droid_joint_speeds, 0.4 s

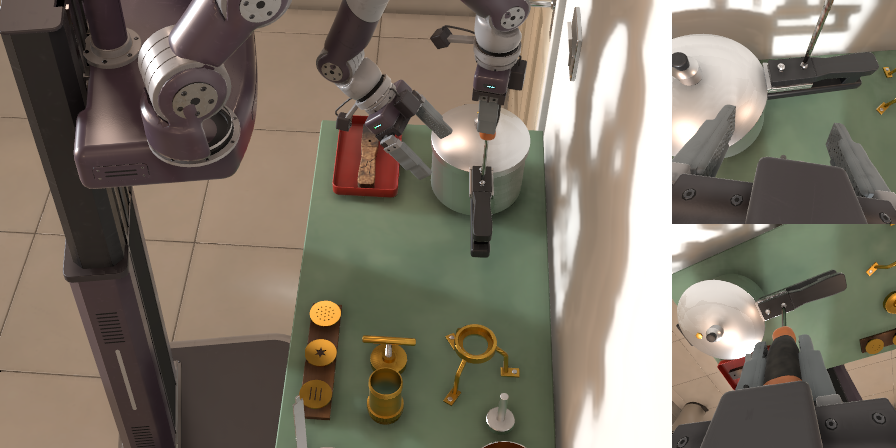R joints -15 39 25 74 0 42 35, 510 -71 301, 0 0 -100, -34 -94 0, 30. L joints -29 69 11 119 1 -66 0, 435 -12 176, 65 -35 -67, -47 -88 -1, 93. Torso joints 969. Base. Camera 185 -1315 1534, 4 65 -76, 100 -9 -2

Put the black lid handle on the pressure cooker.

[0.01, -0.01, 0.01, 0.01, 0.01, -0.01, -2.19, 0.78, 0.00, 0.00, 0.00, 0.00, 0.00, 0.00, 0.00, 0.01, 0.000, 0.000, 0.000, 0.000]
